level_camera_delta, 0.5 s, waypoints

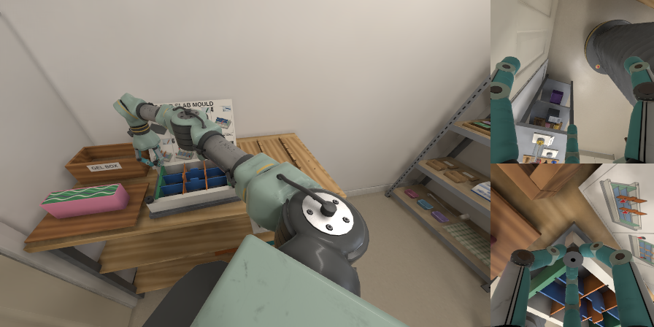R -379 451 536, 0 100 0, 86 0 51, 21, tips 0 -17 146, 16 10 145, -16 9 145. L -403 245 -193, 0 100 0, 52 0 85, 142, tips 0 82 147, 71 -41 147, -71 -41 147. Base. Head -59 40. Camera 545, 0 65 76, 100 0 0

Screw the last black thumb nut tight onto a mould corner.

R499504500500565500485t501510496i484491492m514494493 L500500501 B500500500
